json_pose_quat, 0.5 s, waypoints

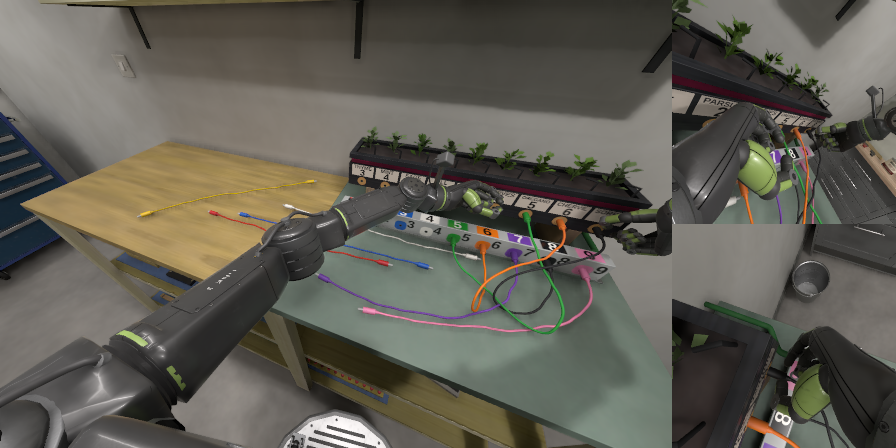R 600 -534 127, 52 42 -75, -14 -82 -56, 9, tips 17 30 106, 18 65 108, 6 43 73, -9 39 63, -22 39 56. L 580 -286 176, -36 -91 -21, -93 37 -1, 9, tips 18 -30 107, 18 -63 107, 6 -44 74, -10 -40 66, -21 -39 60. Base. Camera 106 13 503, 72 15 -68, 20 -98 0
{"right": {"position": [0.600, -0.534, 0.127], "rotation": [0.264, -0.924, 0.142, -0.239], "gripper": 0.009, "thumb": [0.017, 0.030, 0.106], "index": [0.018, 0.065, 0.108], "middle": [0.006, 0.043, 0.073], "ring": [-0.009, 0.039, 0.063], "little": [-0.022, 0.039, 0.056]}, "left": {"position": [0.580, -0.286, 0.176], "rotation": [0.519, 0.434, -0.646, 0.354], "gripper": 0.009, "thumb": [0.018, -0.030, 0.107], "index": [0.018, -0.063, 0.107], "middle": [0.006, -0.044, 0.074], "ring": [-0.010, -0.040, 0.066], "little": [-0.021, -0.039, 0.060]}, "base": [0.000, 0.000, 0.000]}

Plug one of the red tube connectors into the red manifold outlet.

{"right": {"position": [0.571, -0.540, 0.145], "rotation": [0.264, -0.924, 0.141, -0.238], "index": [0.017, 0.064, 0.108], "middle": [0.006, 0.043, 0.074], "ring": [-0.010, 0.040, 0.065], "little": [-0.022, 0.039, 0.059]}, "left": {"position": [0.579, -0.286, 0.176], "middle": [0.006, -0.043, 0.074], "little": [-0.021, -0.039, 0.059]}}
